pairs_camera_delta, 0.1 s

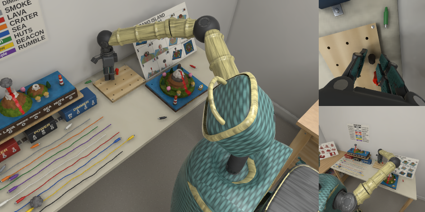R -270 -170 1646, -6 65 76, -24 -75 62, 36. Base. Camera 1204, 6 -65 -76

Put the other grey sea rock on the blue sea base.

position x=-1 y=+7 z=+7 | base forward=+0 left=+0 turn_left=+0.0
